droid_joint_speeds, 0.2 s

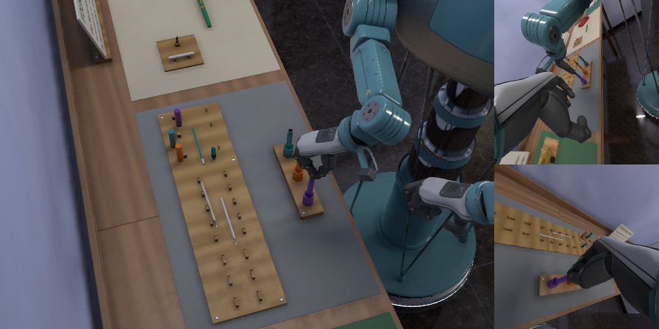R joints 20 -2 -37 82 -27 -109 101, 418 -143 126, 0 0 -100, 30 -95 0, 0, tips 15 37 124, 20 42 122, 4 55 125. L joints 79 37 -108 91 -69 37 126, 421 99 206, 0 0 -100, 0 100 0, 29, tips 16 -17 107, 16 -77 108, 6 -44 75. Torso joints 495. Base. Camera 1018 160 1097, -45 -35 -82, -62 79 0

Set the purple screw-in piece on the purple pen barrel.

[-0.11, 0.24, -0.15, 0.33, 0.11, 0.24, -0.39, 1.00, -0.005, -0.025, 0.005, 0.000, 0.000, 0.000, 0.000, 0.015, 0.005, 0.00, 0.00, 0.00, -0.01, 0.01, 0.00, -0.01, 0.70, 0.000, 0.000, 0.000, 0.000, 0.000, 0.000, 0.000, 0.000, 0.000, 0.000, 0.000, 0.000, 0.00]
